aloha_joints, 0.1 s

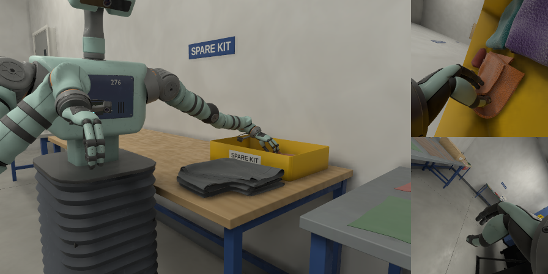R joints 41 34 -25 140 70 -150 115, 450 -169 221, 31 -4 -95, 94 -14 31, 37, tips 13 14 104, 17 64 105, 3 64 105. L joints -12 59 84 21 112 -93 -90, 106 823 40, 34 32 -88, -94 12 -32, 28, tips 13 -19 105, 18 -60 106, 4 -60 105. Torso joints 249. Base. Camera 972 -360 349, -75 65 -16, 66 75 0
[-0.210, 1.029, 1.462, 0.371, 1.959, -1.631, -1.562, 0.35, 0.013, -0.019, 0.105, 0.018, -0.060, 0.106, 0.004, -0.060, 0.105, 0.709, 0.599, -0.441, 2.448, 1.216, -2.616, 2.002, 0.46, 0.013, 0.014, 0.104, 0.017, 0.064, 0.105, 0.003, 0.064, 0.105, 0.249, 0.000, 0.000, 0.000]

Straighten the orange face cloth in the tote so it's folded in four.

[-0.197, 1.036, 1.455, 0.363, 1.951, -1.620, -1.567, 0.35, 0.012, -0.019, 0.105, 0.018, -0.060, 0.106, 0.004, -0.060, 0.105, 0.709, 0.599, -0.441, 2.449, 1.216, -2.616, 2.002, 0.46, 0.013, 0.015, 0.104, 0.017, 0.064, 0.105, 0.003, 0.064, 0.105, 0.249, 0.000, 0.000, 0.000]
